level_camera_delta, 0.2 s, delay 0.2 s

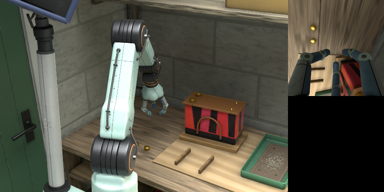R 9 835 1572, 7 97 23, 81 -19 56, 38, tips 0 -27 147, 23 13 146, -23 13 146. Base. Camera 990, -2 44 90, 100 5 0

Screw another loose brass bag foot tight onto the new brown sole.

R432573478486431493501t500500500i501500500m500500500
